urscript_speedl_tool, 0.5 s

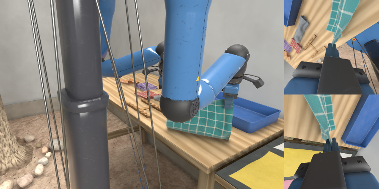R 350 306 780, 14 93 34, 35 -37 86, 6. L 121 305 872, 14 93 35, -34 38 -86, 2. Base. Camera 478, 0 32 95, 100 -1 0

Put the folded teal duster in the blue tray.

speedl(in_tool([0.001, -0.055, 0.032, 0.16, 0.01, 0.00]), a=5) # right
rq_move(243) # right
speedl(in_tool([0.001, 0.057, 0.033, -0.15, -0.01, 0.00]), a=5) # left
rq_move(245) # left
set_base([0.000, 0.000, 0.000])
